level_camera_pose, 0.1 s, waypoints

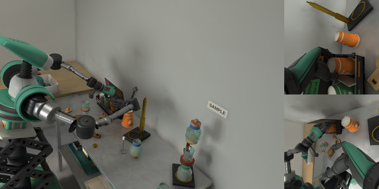R -127 808 1442, -95 8 30, 27 69 67, 96, tips 15 -10 124, 24 104 125, 7 104 125, -10 41 66, -22 39 59. L -123 914 1673, 30 83 46, -94 19 28, 54, tips 15 -11 125, 24 -80 125, 6 -80 126, -10 -40 63, -21 -39 57. Base. Camera 1795, 4 45 89, 100 -10 0
R468702610405508530527569567096t500500500i500500500m500500500r500500500l500500500 L469729668530583546406519528054t500500500i500500500m500500500r500500500l500500500 B500500500

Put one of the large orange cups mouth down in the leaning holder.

R468702610405507530527570566096m500501500l500500499 L469729668530583546406519528056t500502500i500498500m500499500 B499500500
